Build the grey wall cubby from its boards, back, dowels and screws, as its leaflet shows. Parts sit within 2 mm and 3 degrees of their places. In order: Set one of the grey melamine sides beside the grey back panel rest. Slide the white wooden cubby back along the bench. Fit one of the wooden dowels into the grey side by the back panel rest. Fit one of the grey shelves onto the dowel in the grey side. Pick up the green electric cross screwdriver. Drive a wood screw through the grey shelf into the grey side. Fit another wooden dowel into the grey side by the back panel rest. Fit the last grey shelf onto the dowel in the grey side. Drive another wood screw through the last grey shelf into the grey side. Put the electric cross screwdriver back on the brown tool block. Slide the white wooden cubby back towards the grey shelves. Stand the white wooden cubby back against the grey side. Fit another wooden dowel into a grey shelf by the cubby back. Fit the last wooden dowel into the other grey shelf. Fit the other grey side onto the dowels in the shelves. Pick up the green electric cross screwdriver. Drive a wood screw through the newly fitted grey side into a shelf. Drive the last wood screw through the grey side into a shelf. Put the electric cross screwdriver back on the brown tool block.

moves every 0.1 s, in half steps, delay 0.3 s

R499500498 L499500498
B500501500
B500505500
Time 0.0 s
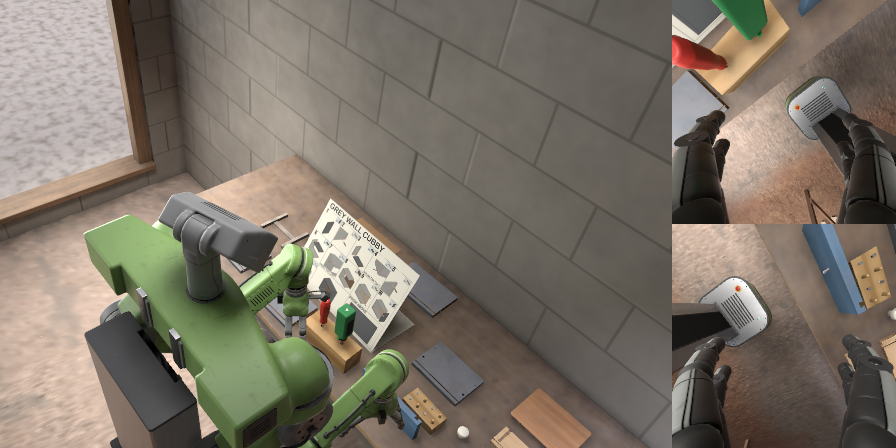C542 R549832437498600508598500518126t518426647i518574647m482574647r482426647e493800391 L500832506505600495503495400126t518574647i518426647m482426647r482574647e437799471

B499511500
B499516500
B499521500
B498526500
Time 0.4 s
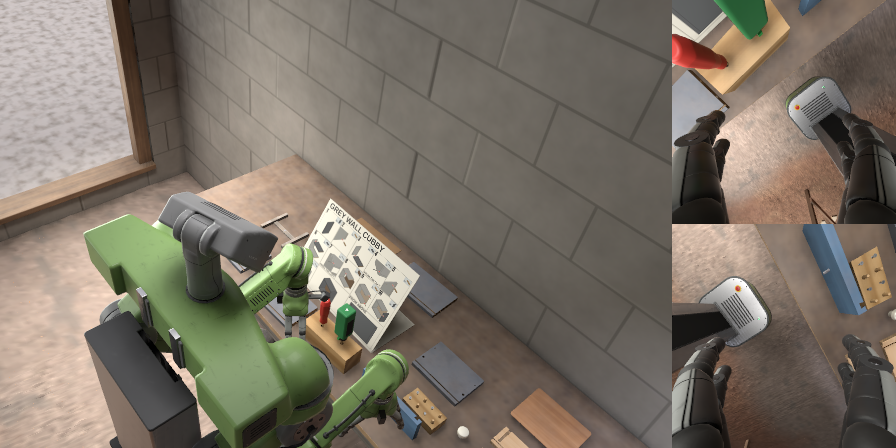C542 R549833438498600509598501518126t518426647i518574647m482574647r482426647e493800391 L500832507505600496503495400126t518574647i518426647m482426647r482574647e436799472

R497498502 B498532500
B498536500
B498540500
B497544500
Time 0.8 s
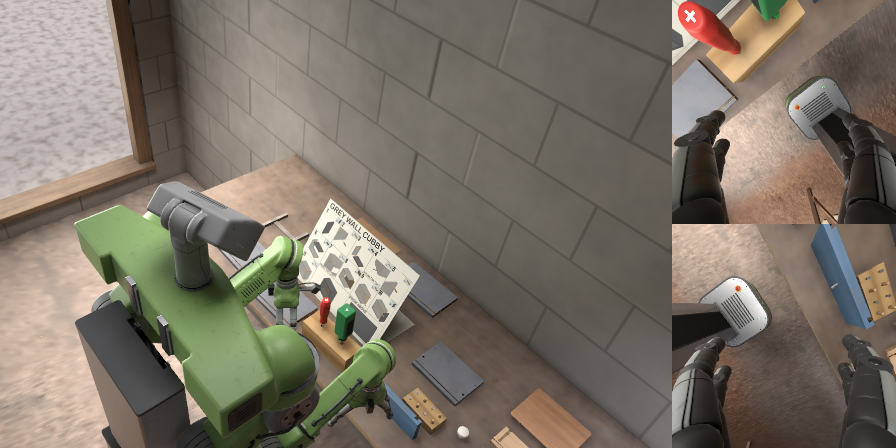C542 R541832445498600508598501518126t518426647i518574647m482574647r482426647e486800397 L492832514505600495503495400126t518574647i518426647m482426647r482574647e430799478

B497549500
B497552500
B497555500
B496558500
